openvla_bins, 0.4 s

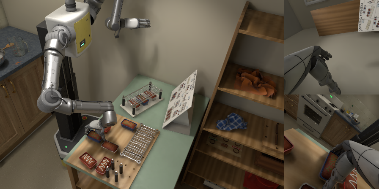R -301 267 1491, -7 75 66, -90 -33 29, 104, tips 8 -14 131, 25 114 134, 7 113 135, -11 113 131. L -7 -490 1664, 51 -20 84, -86 -5 51, 104, tips 9 10 133, 25 -112 135, 6 -113 135, -11 -113 131. Camera 1245, 7 -75 -66

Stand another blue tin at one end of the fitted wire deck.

129 120 121 128 128 128 254 128 128 128 128 128 128 128 128 128 128 128 127 128 128 128 128 128 128 255 128 128 128 128 128 128 128 128 128 128 128 128
